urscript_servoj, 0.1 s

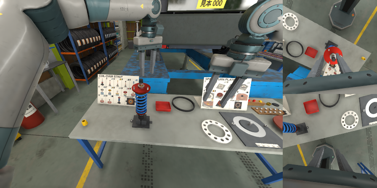R joints 129 57 -97 121 -58 101 92, 437 -296 419, 0 0 -100, -45 -90 0, 50. L joints 127 4 -109 67 -51 92 -91, 626 -33 457, 0 0 -100, -52 85 0, 50. Torso joints 682. Base. Head 0 36. Camera 143 -2 663, 81 0 -59, 0 -100 0
servoj([2.2555, 0.9971, -1.6929, 2.1157, -1.0133, 1.7619, 1.6133]) # right
rq_move(156) # right
servoj([2.2182, 0.0715, -1.9012, 1.1777, -0.8814, 1.5986, -1.5848]) # left
rq_move(156) # left
set_torso([0.682])
set_base([0.000, 0.000, 0.0000])
set_head([0.0004, 0.6267])

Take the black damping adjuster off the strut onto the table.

servoj([2.3136, 0.9942, -1.7670, 2.1180, -1.0043, 1.7262, 2.1238]) # right
servoj([2.2099, 0.0923, -1.9455, 1.1751, -0.8774, 1.5771, -1.4424]) # left
set_base([0.000, 0.000, 0.0001])
